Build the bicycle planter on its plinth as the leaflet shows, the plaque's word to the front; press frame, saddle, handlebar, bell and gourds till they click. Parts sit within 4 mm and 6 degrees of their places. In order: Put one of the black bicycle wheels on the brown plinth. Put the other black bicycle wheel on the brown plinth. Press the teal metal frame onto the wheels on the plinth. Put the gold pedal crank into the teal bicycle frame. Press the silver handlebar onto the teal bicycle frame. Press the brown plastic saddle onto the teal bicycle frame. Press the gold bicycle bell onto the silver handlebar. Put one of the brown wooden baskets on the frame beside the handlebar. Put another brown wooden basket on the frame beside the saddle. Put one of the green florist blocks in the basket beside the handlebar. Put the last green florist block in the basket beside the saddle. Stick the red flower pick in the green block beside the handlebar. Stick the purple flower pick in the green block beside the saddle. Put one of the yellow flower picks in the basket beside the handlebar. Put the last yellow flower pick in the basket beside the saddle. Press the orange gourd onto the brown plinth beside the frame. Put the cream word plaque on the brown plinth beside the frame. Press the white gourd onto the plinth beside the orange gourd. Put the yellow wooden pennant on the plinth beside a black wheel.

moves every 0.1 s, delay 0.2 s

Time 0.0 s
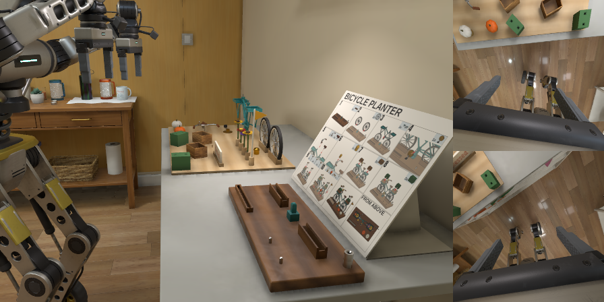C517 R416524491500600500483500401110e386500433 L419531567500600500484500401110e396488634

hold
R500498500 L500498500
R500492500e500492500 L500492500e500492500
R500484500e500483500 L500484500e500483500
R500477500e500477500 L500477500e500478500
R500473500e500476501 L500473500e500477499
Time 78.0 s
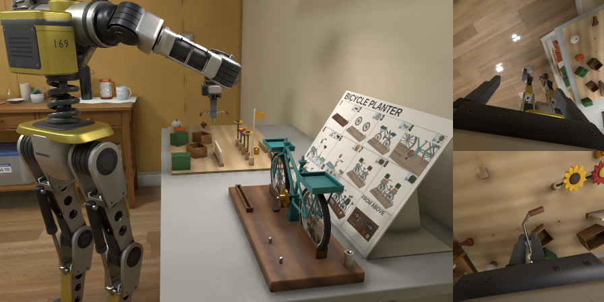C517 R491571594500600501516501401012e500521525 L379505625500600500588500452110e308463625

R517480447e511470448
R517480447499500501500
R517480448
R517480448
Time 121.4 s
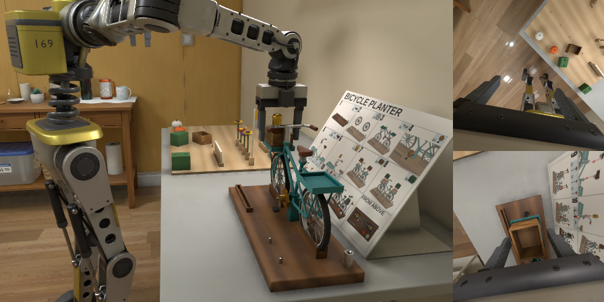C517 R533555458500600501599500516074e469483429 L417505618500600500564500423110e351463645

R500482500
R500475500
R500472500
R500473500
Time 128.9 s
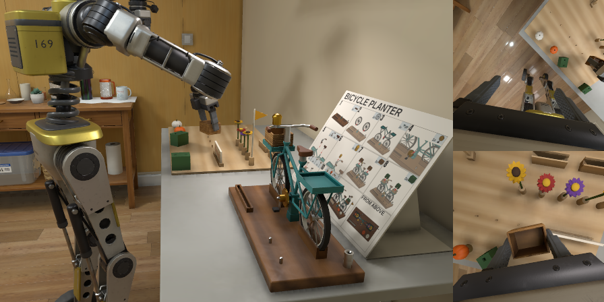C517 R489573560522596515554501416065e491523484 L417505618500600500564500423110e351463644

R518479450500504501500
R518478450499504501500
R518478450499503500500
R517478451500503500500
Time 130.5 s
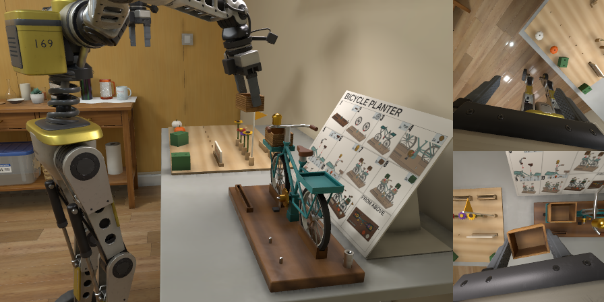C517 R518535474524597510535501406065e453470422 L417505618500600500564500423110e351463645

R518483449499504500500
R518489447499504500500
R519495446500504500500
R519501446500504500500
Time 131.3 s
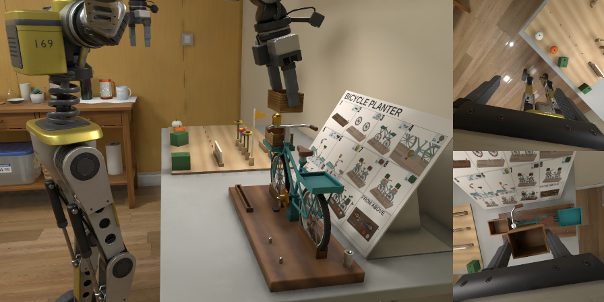C517 R532528429524597507524501403065e447470420 L417505618500600500564500423110e351463645

R517526453499504499500
R516528456499504500500
R514529462499503500500
R510529476499502500500
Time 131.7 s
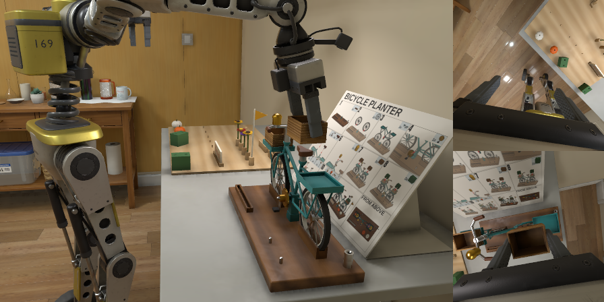C517 R539539409525597506518502402065e454476421 L417505618500600500564500423110e351463645

R505525489
R502515497
hold
R500500500
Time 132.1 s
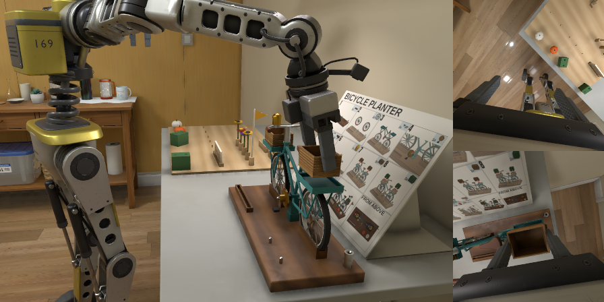C517 R542549400525597505516501401065e463483425 L417505618500600500564500423110e351463645

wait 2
R502502500
R503504501501500500500
R503506501
R501506500
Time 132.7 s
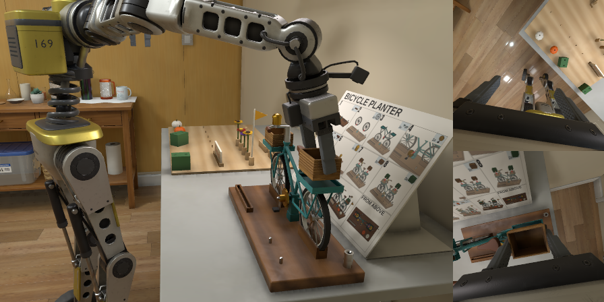C517 R543550399525597505516501401065e464483426 L417505618500600500564500423110e351463645

R500506500
R500506501
R500506500
R500506500
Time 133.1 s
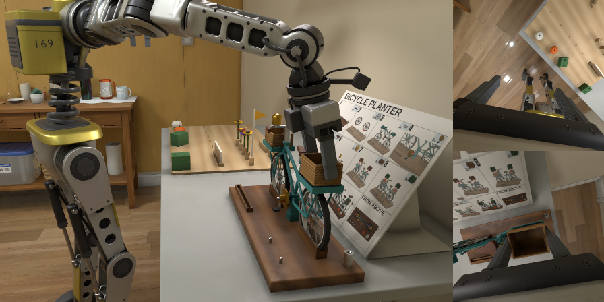C517 R543552399525597506516502401065e466485426 L417505618500600500564500423110e351463645

R500504500
hold
hold
R500502500500500501526
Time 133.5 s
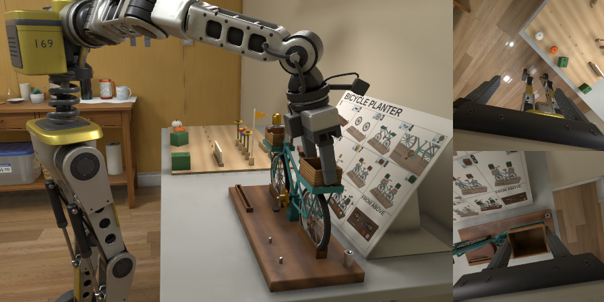C517 R543555399525597506516502401065e466485427 L417505618500600500564500423110e351463645

hold
hold
hold
R499498500
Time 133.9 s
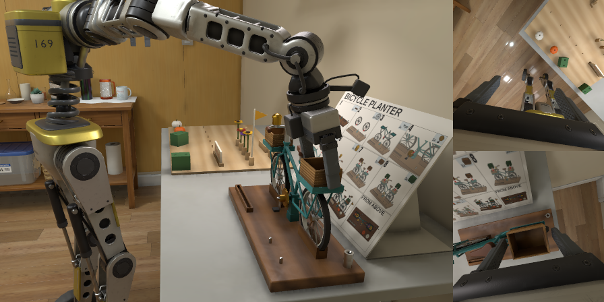C517 R543555399525597506516502401091e467485427 L417505618500600500564500423110e351463645

R498492500
R496485499
R495477498
R494472498
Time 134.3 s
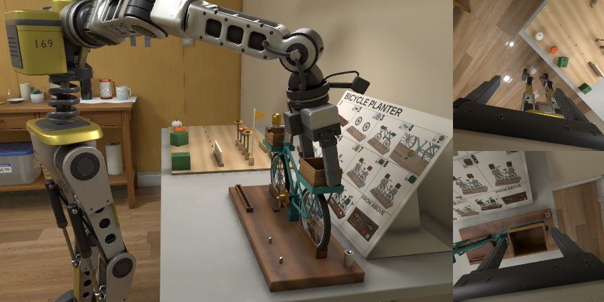C517 R543553399525597506516502401091e466485426 L417505618500600500564500423110e351463645

R496473499
R498477499
R499487500
hold
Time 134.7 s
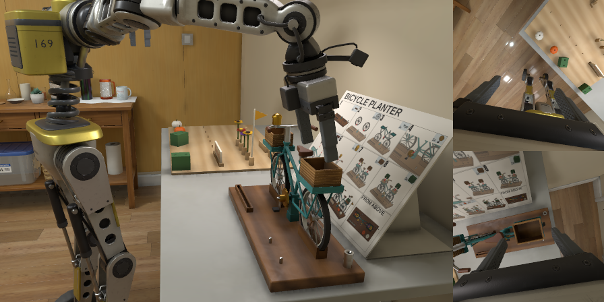C517 R541542399525597506516502401091e462481424 L417505618500600500564500423110e351463645

R500500501
hold
R499499504500500500495
R494494517500498500500
R488489532499496501500
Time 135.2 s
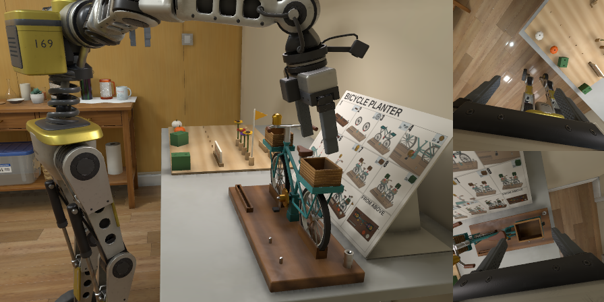C517 R541540399525597506516502401091e461480424 L417505618500600500564500423110e351463645

R484485543499495501500
R483484549500495502500
R482486551500495502500
R481489551500494502500
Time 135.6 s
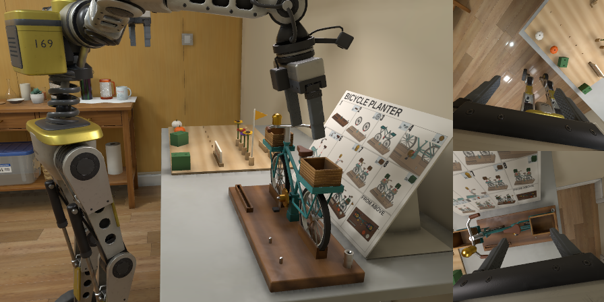C517 R537536411524597506520501402086e453475421 L417505618500600500564500423110e351463645

R480492552500494502500
R480496552500494503500
R480499553500494503500
R480501553500494502500
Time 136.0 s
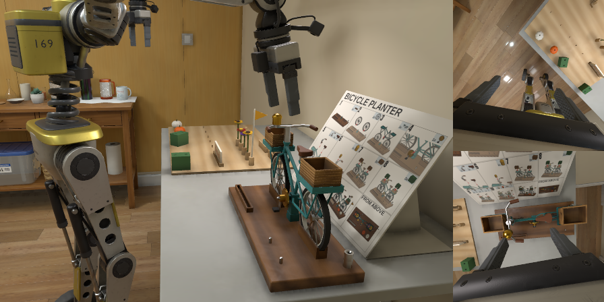C517 R529531433521598507528501404086e446470420 L417505618500600500564500423110e351463645

R479505552500494502500
R479509551500494502500
R480512551500495502500e514507503
R480514550499495502500
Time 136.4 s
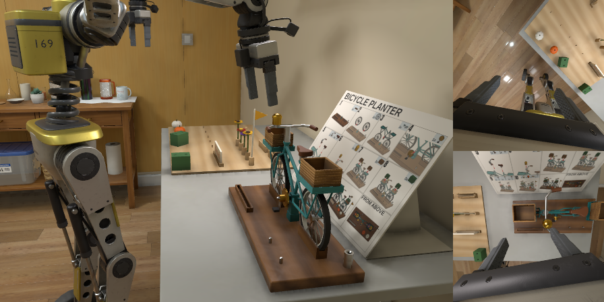C517 R522531452517598507535501406086e447468420 L417505618500600500564500423110e351463645

R479514550499494502500
R478514549500494502500
R477514549500494502500
R477515549499494502500
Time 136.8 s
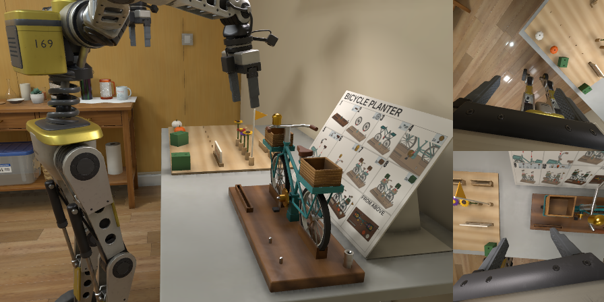C517 R513536474514599507542500409086e454471423 L417505618500600500564500423110e351463644

R477515548499494502500
R477514548500495502500
R476514548500495501500
R476514548499494501500
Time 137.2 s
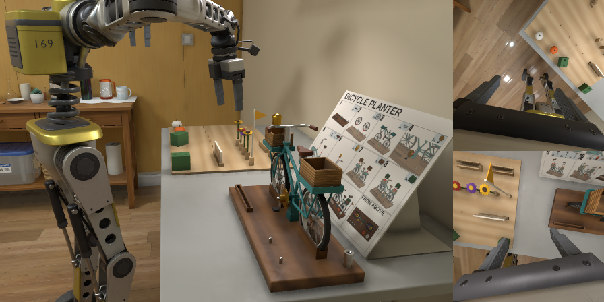C517 R503543498510599506551500414086e468480429 L417505618500600500564500423110e351463644

R476514548499494502500
R475514548499494502500e529539548
R474514548499494502500e524536552
R474514547499494501500e519532555
